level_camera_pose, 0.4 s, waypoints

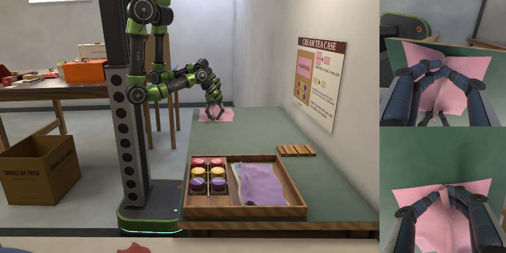R 115 469 1363, 0 100 -1, -99 0 14, 11, tips 0 -16 146, 12 11 147, -12 13 146. L 127 441 1563, -1 100 -1, 100 1 -4, 0, tips 0 4 142, 12 -11 143, -12 -4 145. Base. Camera 487, -2 35 93, 100 5 0
R529617591500600499401500514011t500500500i500500500m500500500 L532610641499600499600501496000t500500500i500500500m500500500 B500500500

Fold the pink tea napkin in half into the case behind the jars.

R528618591499600499401499515003t500501499i500492500m500494500 Lt500487493i500506498m500515493
